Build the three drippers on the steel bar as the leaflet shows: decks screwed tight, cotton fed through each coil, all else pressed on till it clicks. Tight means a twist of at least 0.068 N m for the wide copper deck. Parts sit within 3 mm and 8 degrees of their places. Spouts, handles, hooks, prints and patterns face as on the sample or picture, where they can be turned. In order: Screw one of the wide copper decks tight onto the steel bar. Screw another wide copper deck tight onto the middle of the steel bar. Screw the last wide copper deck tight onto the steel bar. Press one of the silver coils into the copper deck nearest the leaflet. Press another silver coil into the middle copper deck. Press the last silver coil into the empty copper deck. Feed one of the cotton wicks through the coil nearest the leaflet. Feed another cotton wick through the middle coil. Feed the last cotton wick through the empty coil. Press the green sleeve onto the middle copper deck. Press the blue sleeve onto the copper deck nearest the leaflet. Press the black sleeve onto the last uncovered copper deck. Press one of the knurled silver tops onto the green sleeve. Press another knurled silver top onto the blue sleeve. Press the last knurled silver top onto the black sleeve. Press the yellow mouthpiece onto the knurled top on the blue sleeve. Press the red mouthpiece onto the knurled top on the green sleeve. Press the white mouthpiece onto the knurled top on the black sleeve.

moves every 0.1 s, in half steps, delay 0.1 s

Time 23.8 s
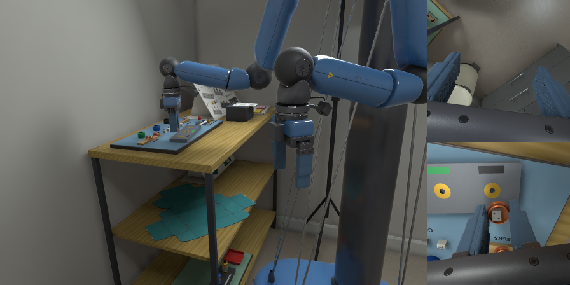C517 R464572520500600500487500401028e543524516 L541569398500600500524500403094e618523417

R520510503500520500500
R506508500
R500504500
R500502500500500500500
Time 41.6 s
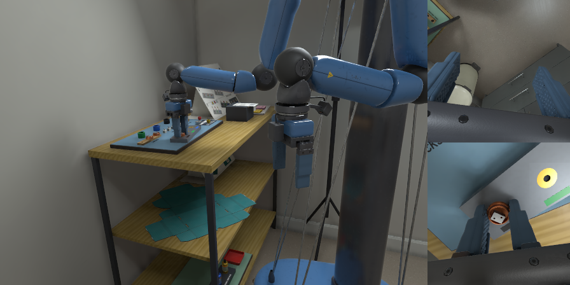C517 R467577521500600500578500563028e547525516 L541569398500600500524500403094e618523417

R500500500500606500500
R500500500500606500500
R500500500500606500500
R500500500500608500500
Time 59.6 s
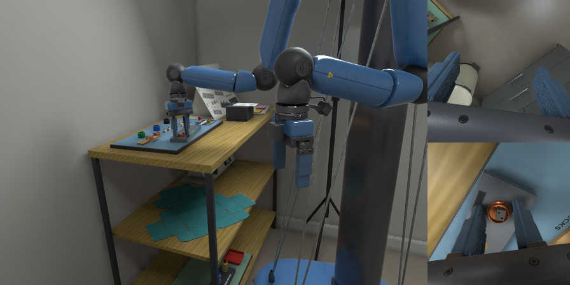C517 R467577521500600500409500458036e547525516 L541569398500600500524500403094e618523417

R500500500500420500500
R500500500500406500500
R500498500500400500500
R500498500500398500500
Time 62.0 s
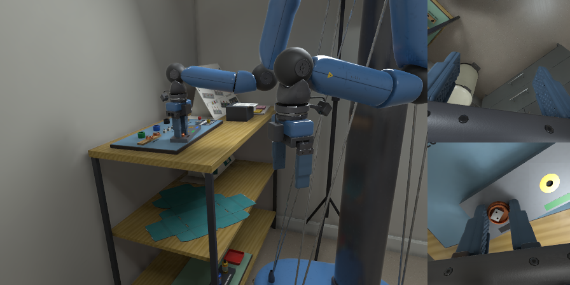C517 R467577521500600500551500586028e547525516 L541569398500600500524500403094e618523417

R502498500500470500508
R502498500500486500500
hold
hold
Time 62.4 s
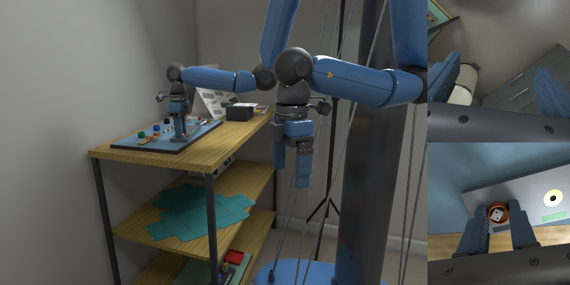C517 R467577521500600500528500596038e547525516 L541569398500600500524500403094e618523417

R500500500
hold
hold
hold
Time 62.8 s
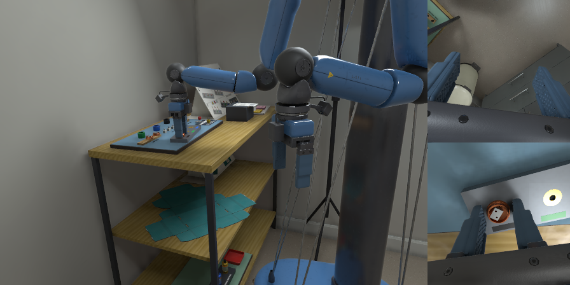C517 R467577521500600500528500596036e547525516 L541569398500600500524500403094e618523417

hold
R500498500500530500500
R500500500500562500500
R500500500500584500500
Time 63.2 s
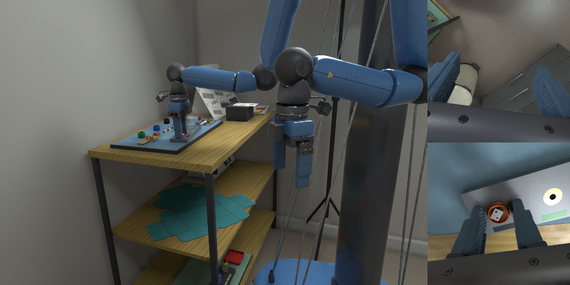C517 R467577521500600500543500590036e547525516 L541569398500600500524500403094e618523417

R500500500500598500500
R500500500500606500500
R500500500500608500500
R500498500500606500500
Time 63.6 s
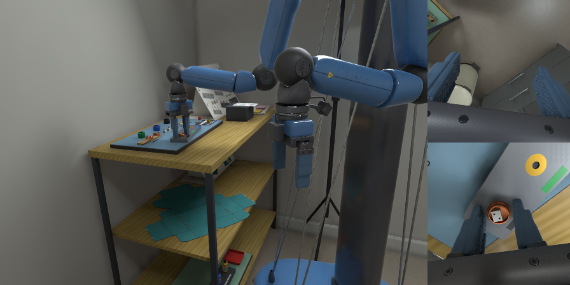C517 R467577521500600500589500546036e547525516 L541569398500600500524500403094e618523417

R500498500500606500500
R500500500500608500500
R500500500500608500500
R500500500500606500500
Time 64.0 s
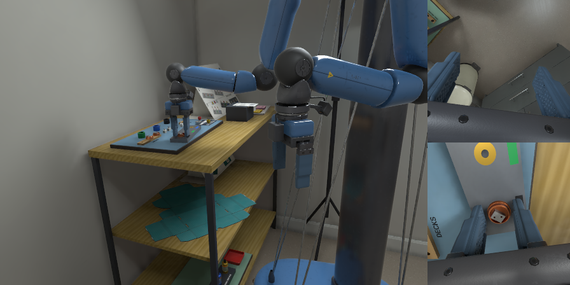C517 R467577521500600500590500457036e547525516 L541569398500600500524500403094e618523417

R500498500500606500500
R500498500498606500500
R500500500498608500500
R502500500500608500500
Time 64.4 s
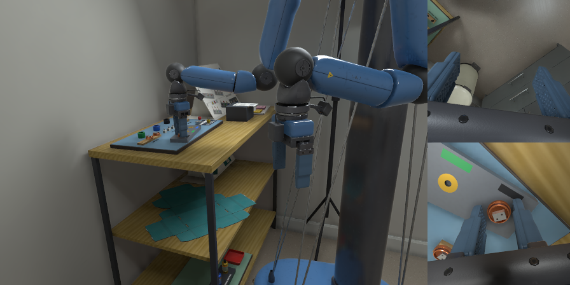C517 R467577521500600500532500405036e547525516 L541569398500600500524500403094e618523417

R500500500500606500500
R500500500500606500500
R500500500500606500500
R500500500500606500500
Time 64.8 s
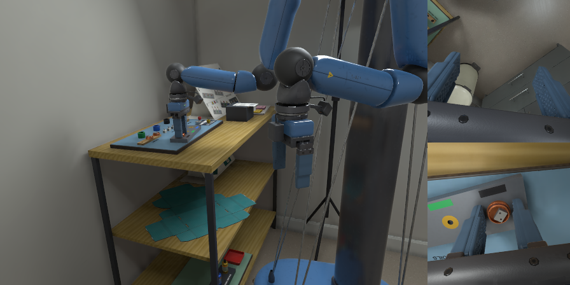C517 R467577521500600500453500412036e547525516 L541569398500600500524500403094e618523417

R500498500500606500500
R500498500500608500500
R500500500500608500500
R500500500500606500500
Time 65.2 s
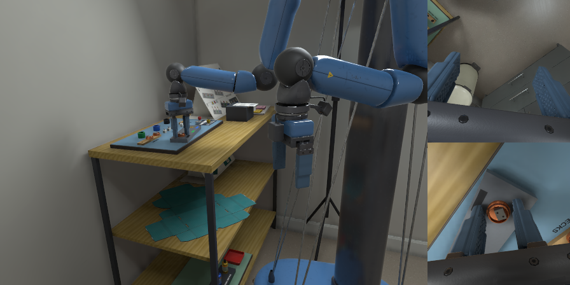C517 R467577521500600500403500474036e547525516 L541569398500600500524500403094e618523417

R500500500500606500500
R500500500500606500500
R500500500500606500500
R500498500500606500500
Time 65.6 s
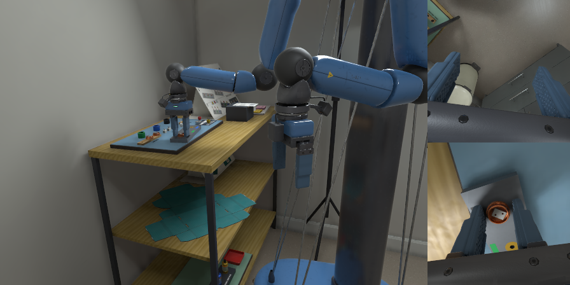C517 R467577521500600500410500543036e546525516 L541569398500600500524500403094e618523417

R502498500500604500489
R502500500500592502500
R500500500500572500500
R500500500500542500500
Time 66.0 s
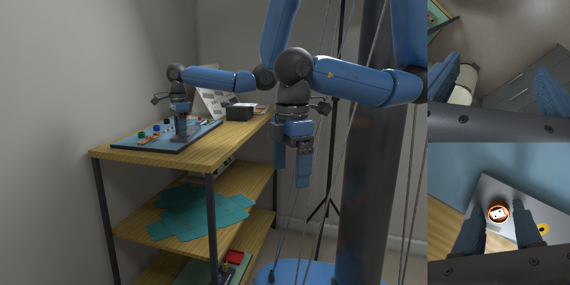C517 R467577521500600500471500596031e547525516 L541569398500600500524500403094e618523417

R500498500500510500500
R500498500500472500500
R500498500500440500495
R500498500500416502500
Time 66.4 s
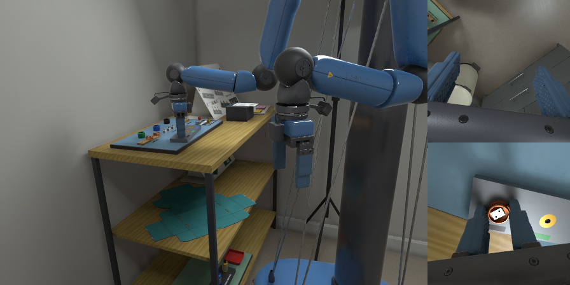C517 R467577520500600500468500595028e547525516 L541569398500600500524500403094e618523417

R500498500500402500500
R500498500500396500500
R500498500500394500500
R500498500500394500500
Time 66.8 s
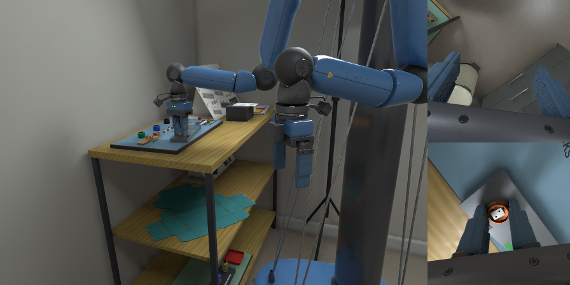C517 R467577521500600500417500556028e547525516 L541569398500600500524500403094e618523417

R500498500500392500500
R500498500500392500500
R500498500500394500500
R500498500500394500500
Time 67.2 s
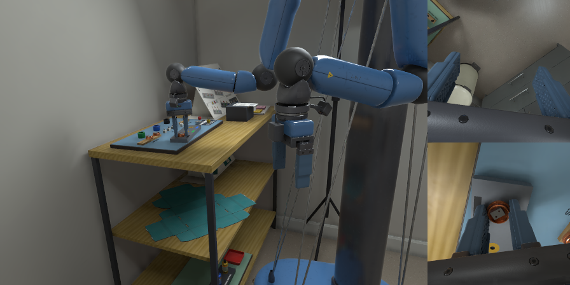C517 R467577521500600500405500468028e547525516 L541569398500600500524500403094e618523417

R500498500500392500500
R500498500500392500500
R500498500500394500500
R500498500500394500500
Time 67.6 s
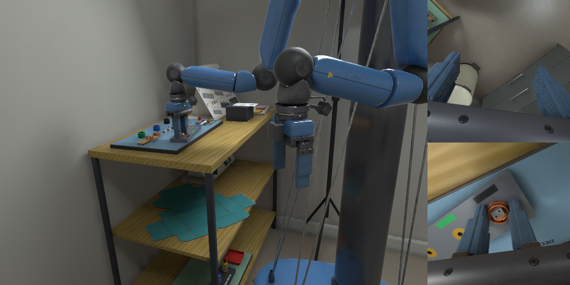C517 R467577521500600500458500409028e547525516 L541569398500600500524500403094e618523417

R500498500500394500500
R500498500500392500500
R500498500500392500500
R500498500500394500500
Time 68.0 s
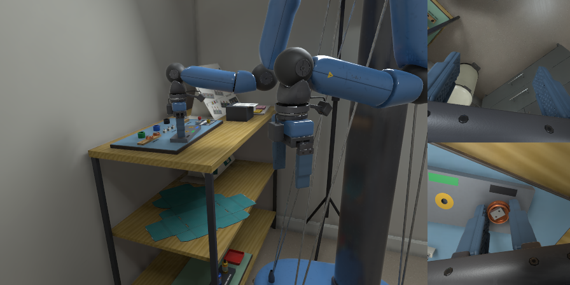C517 R467577520500600500528500404028e547525516 L541569398500600500524500403094e618523417

R500498502500394500500
R500498502500394500500
R500498502500392500500
R500498502500392500500
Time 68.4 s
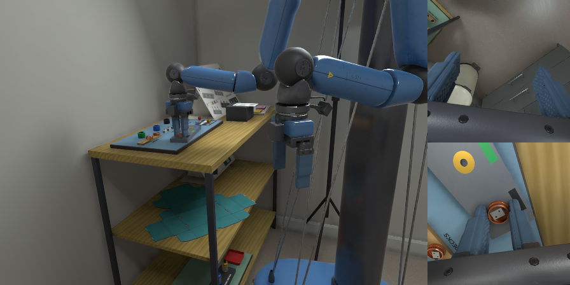C517 R467577520500600500589500454028e547525516 L541569398500600500524500403094e618523417

R500498502500394500500
R500498502500394500500
R500498502500394500500
R500498502500394500500
